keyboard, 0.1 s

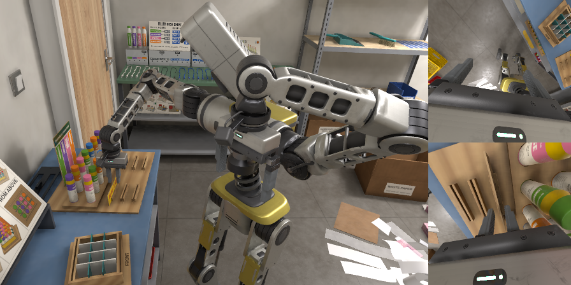R -363 801 1052, -2 100 0, -100 -2 -2, 23. L 76 372 508, 0 100 0, -67 0 74, 110. Base. Camera 865, 3 50 87, 100 -6 0

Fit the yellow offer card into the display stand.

R> x23
